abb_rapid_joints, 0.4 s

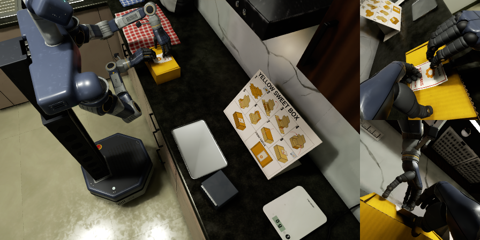R joints -41 31 -49 68 -76 -90 90, 452 168 114, 88 -8 -47, 46 -4 88, 22, tips 16 27 125, 21 64 126, 3 64 125, -12 64 122, -28 67 109. L joints 43 61 -57 76 79 -94 -53, 519 204 99, -6 9 -99, -22 97 10, 69, tips 15 -4 124, 22 -89 125, 4 -88 125, -13 -89 122, -27 -91 108. Torso joints 598. Base. Camera 114 -841 1067, 25 48 -84, 89 -46 0
T_ROB_R: MoveAbsJ [-40.7,31.0,-49.5,68.1,-76.3,-90.5,90.2], vmax, fine, tool0;
T_ROB_R: g_MoveTo 22.2;
T_ROB_R: Set_thumb [16.3,27.1,124.8];
T_ROB_R: Set_index [20.6,64.1,125.8];
T_ROB_R: Set_middle [3.5,64.4,125.3];
T_ROB_R: Set_ring [-12.0,64.3,121.9];
T_ROB_R: Set_little [-28.1,67.2,109.4];
T_ROB_L: MoveAbsJ [42.6,60.9,-57.2,75.5,79.2,-93.9,-53.5], vmax, fine, tool0;
T_ROB_L: g_MoveTo 69.4;
T_ROB_L: Set_thumb [15.2,-4.4,124.5];
T_ROB_L: Set_index [21.6,-89.2,125.2];
T_ROB_L: Set_middle [4.4,-88.3,124.9];
T_ROB_L: Set_ring [-12.7,-89.4,121.8];
T_ROB_L: Set_little [-27.4,-91.4,108.3];
Set_torso [598.2];
Set_base [0.0,0.0,0.0];

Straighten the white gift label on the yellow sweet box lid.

T_ROB_R: MoveAbsJ [-41.5,30.9,-49.6,68.9,-76.3,-91.4,89.4], vmax, fine, tool0;
T_ROB_R: g_MoveTo 6.6;
T_ROB_R: Set_thumb [14.0,32.7,122.8];
T_ROB_R: Set_index [20.2,63.7,125.3];
T_ROB_R: Set_middle [3.5,63.7,125.2];
T_ROB_R: Set_ring [-12.0,64.5,122.0];
T_ROB_R: Set_little [-28.0,67.2,109.4];
T_ROB_L: MoveAbsJ [42.1,60.9,-58.1,74.6,78.2,-94.0,-53.2], vmax, fine, tool0;
T_ROB_L: g_MoveTo 73.0;
T_ROB_L: Set_thumb [15.2,-4.6,124.5];
T_ROB_L: Set_index [21.4,-89.5,125.3];
T_ROB_L: Set_middle [2.4,-96.2,127.9];
T_ROB_L: Set_ring [-12.6,-89.6,121.8];
T_ROB_L: Set_little [-27.8,-91.0,108.1];
Set_base [-0.1,0.0,0.0];
